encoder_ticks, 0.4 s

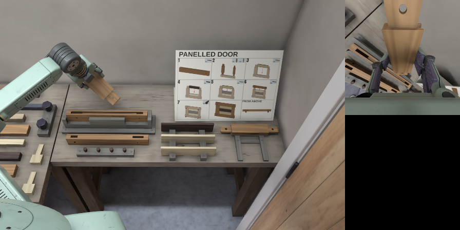R joints -44 109 79 94 85 75 -91, 840 -96 212, 45 -17 -88, 50 -77 40, 59. Torso joints 618. Base. Camera 2 -228 1078, 58 -13 -81, -18 -98 2
1546,3291,2949,3120,3020,2898,1016,59,618,0,0,2048

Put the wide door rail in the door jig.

1411,3300,2906,3271,3111,2830,1101,50,618,0,0,2048
